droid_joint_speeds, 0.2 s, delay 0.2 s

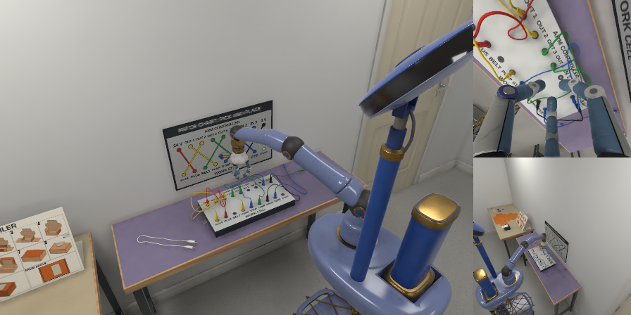R joints -20 59 -16 48 13 75 78, 669 149 178, 1 0 -100, 35 -94 1, 27, tips 0 -21 146, 19 10 146, -19 10 146. Torso joints 594. Base. Camera -387 836 1157, 69 -44 -57, -57 -82 -6

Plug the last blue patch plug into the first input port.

[0.03, 0.01, 0.01, -0.02, 0.01, 0.01, -0.02, 0.81, 0.000, 0.000, 0.000, 0.000, 0.000, 0.000, 0.000, 0.000, 0.000, 0.000, 0.007, -0.022, 0.00]
